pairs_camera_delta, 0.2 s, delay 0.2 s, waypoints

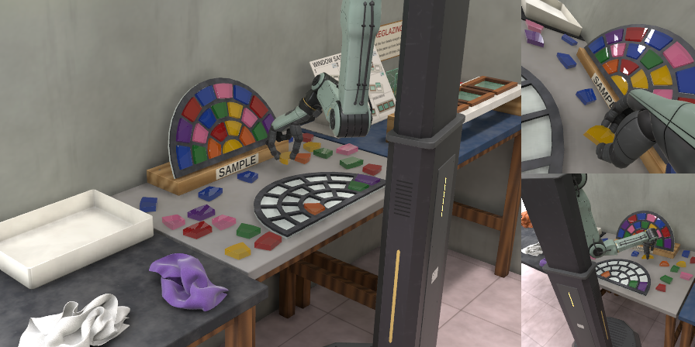R 79 -64 2393, 0 92 39, -98 -8 18, 29, tips 20 31 148, 30 79 150, 8 79 150, -13 49 73. Base. Camera 927, 1 -92 -39

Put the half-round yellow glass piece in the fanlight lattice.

position x=-45 y=+3 z=-47 rotation rx=-0.3 ry=+11.0 rz=+5.2 grip=-14 thumb thumb_x=+1 thumb_y=+14 thumb_z=-3 index index_x=-1 index_y=-6 index_z=-1 middle middle_x=+0 middle_y=-7 middle_z=-2 ring ring_x=+0 ring_y=+2 ring_z=-5 | base forward=+1 left=+0 turn_left=+0.0
